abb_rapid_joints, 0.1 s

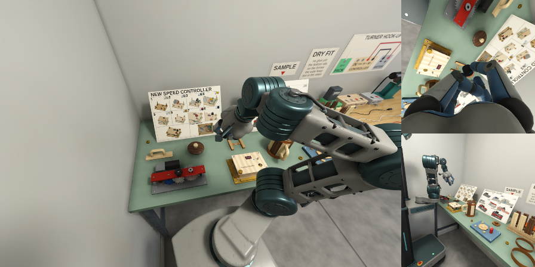R joints 71 -123 -35 121 62 67 10, 352 -104 291, 43 -1 -90, 85 -34 41, 0, tips 0 29 121, 20 0 160, 0 30 158, -19 0 160. Torso joints 576. Base. Camera 15 134 699, 65 -26 -71, -37 -93 0
MoveAbsJ [70.9,-123.0,-35.5,121.0,61.6,67.0,9.5], vmax, fine, tool0;
g_MoveTo 0.0;
Set_thumb [0.0,28.6,120.9];
Set_index [19.7,0.0,160.5];
Set_middle [0.0,30.5,157.5];
Set_ring [-18.9,0.0,160.1];
Set_torso [575.7];
Set_base [0.0,0.0,0.0];

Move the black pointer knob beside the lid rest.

MoveAbsJ [53.1,-102.2,-49.3,125.6,61.8,74.3,5.6], vmax, fine, tool0;
g_MoveTo 0.5;
Set_index [17.0,0.0,158.5];
Set_ring [-16.5,0.0,158.3];
Set_torso [574.1];
Set_base [0.2,0.0,0.0];
